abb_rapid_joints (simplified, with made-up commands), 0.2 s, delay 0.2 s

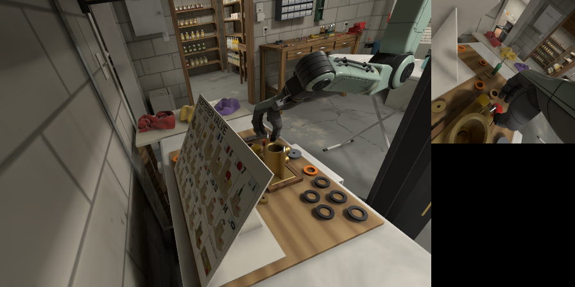R joints -40 3 106 -41 -103 78, 486 165 114, 3 -3 -100, 65 -76 4, 37, tips 19 28 149, 31 84 149, 8 84 150, -13 48 80. Torso joints 806. Base. Camera 499 752 476, 24 -80 -55, -97 -20 -13
MoveAbsJ [-39.6,2.8,105.6,-40.5,-103.1,77.5], v10, fine, tool0;
g_MoveTo 37.3;
Set_thumb [19.3,28.0,148.8];
Set_index [30.8,84.3,149.5];
Set_middle [8.1,84.5,150.1];
Set_ring [-13.4,48.4,79.5];
Set_torso [806.0];
Set_base [0.0,0.0,0.0];

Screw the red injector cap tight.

MoveAbsJ [-38.9,-9.6,116.7,-39.8,-83.6,59.8], v300, fine, tool0;
Set_thumb [19.0,28.0,148.8];
Set_index [30.8,84.4,149.5];
Set_middle [8.1,84.3,150.0];
Set_ring [-13.4,49.0,79.4];
